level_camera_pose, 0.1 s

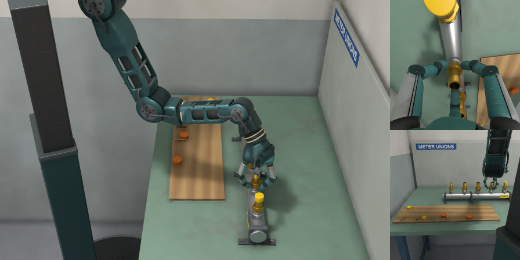R 183 1033 1125, -1 100 0, -79 -1 61, 32, tips 0 -26 153, 20 12 153, -21 12 153. Base. Camera 1960, 0 60 80, 100 0 0
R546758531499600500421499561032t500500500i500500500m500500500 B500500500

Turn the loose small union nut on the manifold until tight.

R546758531500600500428500569012t500509497i488494495m512493495
